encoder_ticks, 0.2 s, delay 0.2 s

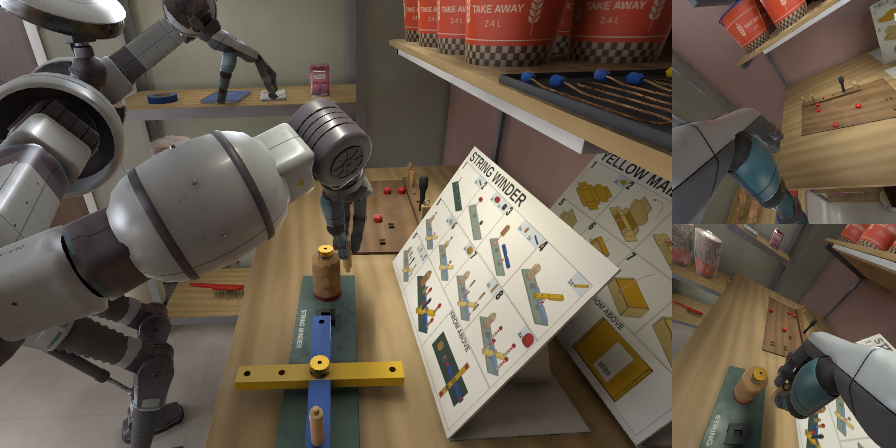R joints -23 77 68 107 111 -76 -40, 525 -582 1040, 1 1 -100, 70 72 1, 5, tips 22 46 153, 34 72 154, 9 70 154. L joints 148 38 -81 134 87 -97 96, 508 15 1203, 0 0 -100, -100 0 0, 119, tips 21 14 152, 30 -130 154, 6 -130 154. Torso joints 396. Camera 270 -1134 1406, 35 81 -47, 91 -41 -2
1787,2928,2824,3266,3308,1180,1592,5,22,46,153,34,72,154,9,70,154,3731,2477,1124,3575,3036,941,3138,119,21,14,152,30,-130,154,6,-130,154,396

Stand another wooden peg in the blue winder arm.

1789,2857,2849,3231,3333,1069,1448,0,23,55,150,33,66,152,9,66,152,3730,2478,1124,3576,3035,941,3138,119,21,14,152,30,-130,154,6,-130,154,396
